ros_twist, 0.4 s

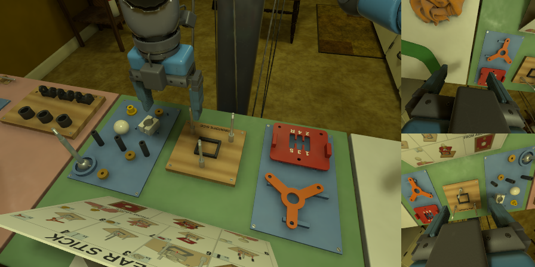R 453 -36 253, 0 0 -100, -1 -100 0, 94. L 456 434 251, 0 0 -100, -5 -100 0, 94. Base. Camera 738 124 558, -59 -22 -77, -28 96 -6

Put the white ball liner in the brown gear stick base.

right_twist: {linear: {x: -0.096, y: -0.129, z: -0.146}, angular: {x: 0.00, y: 0.00, z: -0.18}}
right_gripper: {position: 0.058}
left_twist: {linear: {x: -0.025, y: -0.129, z: -0.183}, angular: {x: 0.00, y: 0.01, z: -0.79}}
left_gripper: {position: 0.054}
cmd_vel: {linear: {x: 0.000, y: 0.000}, angular: {z: 0.000}}
